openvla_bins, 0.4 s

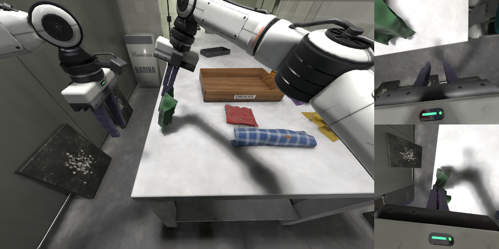R -83 -122 477, -37 66 66, 93 26 27, 2. L -220 10 399, 0 71 71, 1 71 -71, 40. Base. Head 0 45. Camera 428, 0 -71 -71

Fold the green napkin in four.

128 128 128 128 128 128 0 128 128 128 128 128 128 80 128 128 128 128 128
